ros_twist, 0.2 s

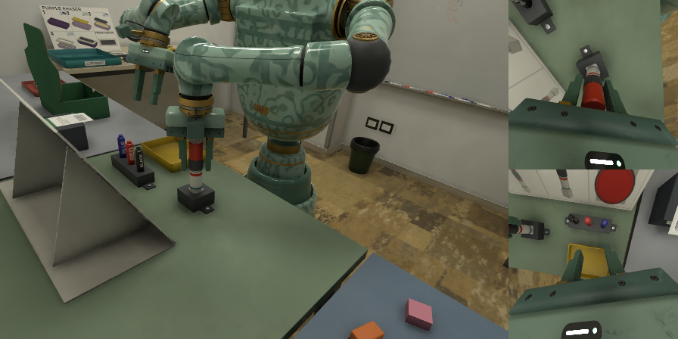R 492 -96 180, 32 10 -94, 33 -94 2, 39. L 516 135 98, 0 0 -100, -77 63 0, 39. Base. Camera 883 601 420, -67 -56 -48, -67 73 9

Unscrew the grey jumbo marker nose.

right_twist: {linear: {x: 0.000, y: 0.000, z: 0.000}, angular: {x: 0.00, y: 0.00, z: 0.00}}
right_gripper: {position: 0.039}
left_twist: {linear: {x: 0.000, y: -0.002, z: -0.001}, angular: {x: 0.01, y: 0.00, z: -2.07}}
left_gripper: {position: 0.039}
cmd_vel: {linear: {x: 0.000, y: 0.000}, angular: {z: 0.00}}
